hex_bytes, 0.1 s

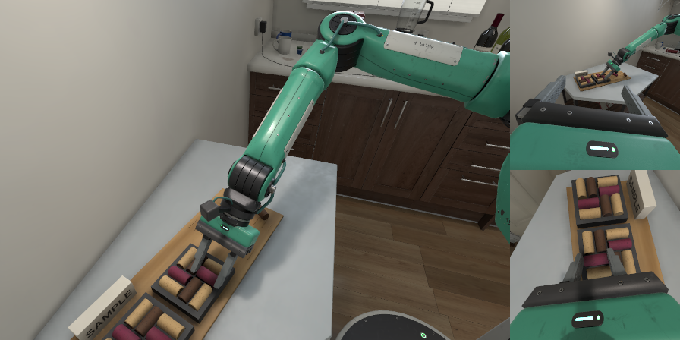R -72 500 286, -38 78 -49, -86 -11 49, 46. L 113 260 -137, -55 13 82, 83 12 54, 110. Base. Camera 554, 3 63 78, 100 -4 0

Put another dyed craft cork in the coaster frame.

7FD808808810801803A6C802802804800800800000800800800
